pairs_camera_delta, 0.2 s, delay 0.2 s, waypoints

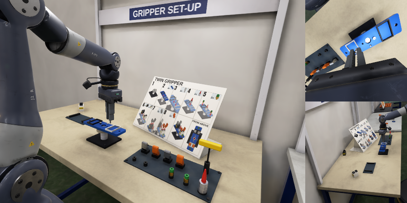R -176 63 693, -5 97 25, -68 -21 70, 9. Base. Camera 373, 5 -96 -26

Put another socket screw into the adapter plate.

position x=-18 y=+7 z=+19 rotation rx=+1.1 ry=-16.5 rz=-4.2 grip=-9 | base forward=+0 left=+0 turn_left=+0.0
